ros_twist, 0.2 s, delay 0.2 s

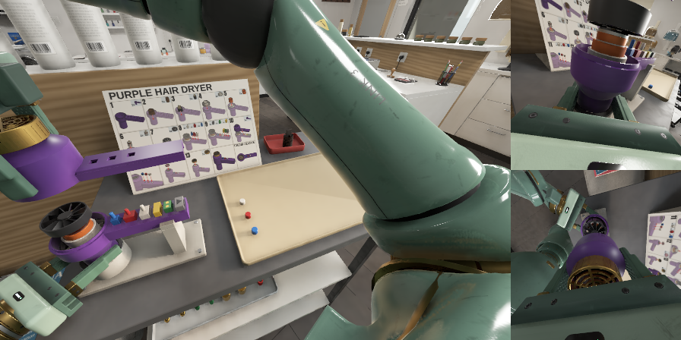R 520 27 265, -2 -1 -100, 93 -36 -2, 84. L 532 43 66, 40 -91 -8, -92 -40 0, 53. Base. Head -42 39. Camera 191 -56 409, 58 -52 -62, -67 -75 0

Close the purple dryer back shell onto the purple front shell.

right_twist: {linear: {x: 0.006, y: 0.007, z: -0.172}, angular: {x: 0.00, y: 0.00, z: 0.00}}
right_gripper: {position: 0.073}
left_twist: {linear: {x: 0.000, y: 0.000, z: 0.000}, angular: {x: 0.00, y: 0.00, z: 0.00}}
left_gripper: {position: 0.044}
cmd_vel: {linear: {x: 0.000, y: 0.000}, angular: {z: 0.00}}
head: {pan: 0.00, tilt: 0.00}
